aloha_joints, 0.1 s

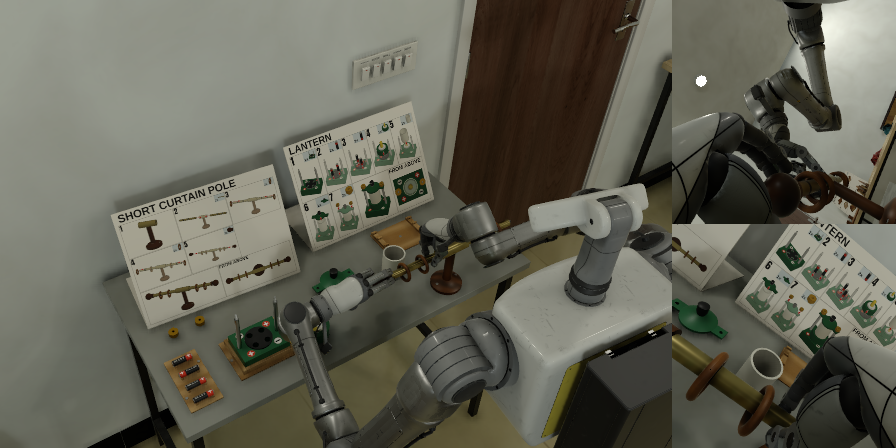R joints 53 37 -69 131 26 -98 86, 535 -40 130, -1 0 -100, 100 10 -1, 1, tips 17 38 133, 18 63 135, 7 49 67, -11 46 60. L joints 8 20 5 106 117 -79 -97, 520 119 127, 35 -86 -37, 37 49 -79, 57, tips 13 -15 134, 26 -88 135, 7 -89 135, -11 -44 69. Torso joints 716. Base. Camera -489 763 1441, 65 -34 -68, -45 -89 1
[0.144, 0.341, 0.085, 1.857, 2.050, -1.383, -1.686, 0.55, 0.013, -0.015, 0.134, 0.026, -0.088, 0.135, 0.007, -0.089, 0.135, -0.011, -0.044, 0.069, 0.930, 0.650, -1.208, 2.280, 0.457, -1.716, 1.509, 0.01, 0.017, 0.038, 0.133, 0.018, 0.063, 0.135, 0.007, 0.049, 0.067, -0.011, 0.046, 0.060, 0.716, 0.000, 0.000, 0.000]

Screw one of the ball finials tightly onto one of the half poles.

[0.143, 0.340, 0.085, 1.858, 2.050, -1.383, -1.686, 0.54, 0.013, -0.016, 0.134, 0.026, -0.087, 0.135, 0.007, -0.087, 0.135, -0.011, -0.044, 0.070, 0.935, 0.652, -1.202, 2.285, 0.461, -1.721, 1.508, 0.00, 0.024, 0.068, 0.120, 0.023, 0.034, 0.121, 0.007, 0.049, 0.068, -0.011, 0.046, 0.060, 0.716, 0.000, 0.000, 0.000]
